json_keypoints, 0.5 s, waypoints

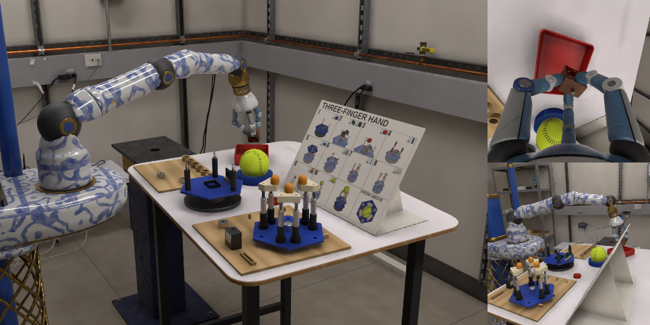R 744 226 111, 26 8 -96, 72 -68 14, 25, tips 0 -19 145, 19 10 145, -19 11 145. Base. Camera -172 -1566 650, 42 85 -31, 89 -45 -1
{"arm": {"points": [712.9, 216.4, 226.3, 727.6, 241.4, 107.7, 760.5, 210.7, 114.0], "thumb": [0.0, -18.6, 144.6], "index": [18.8, 10.2, 145.5], "middle": [-19.5, 10.5, 145.3]}, "base": [0.0, 0.0, 0.000]}

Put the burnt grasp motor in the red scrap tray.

{"arm": {"points": [712.6, 215.3, 211.6, 734.0, 235.5, 94.3, 756.0, 214.9, 98.7], "thumb": [0.0, -8.7, 139.8], "index": [-0.7, 2.7, 135.5], "middle": [0.4, 2.2, 135.3]}, "base": [-0.1, 0.1, 0.000]}
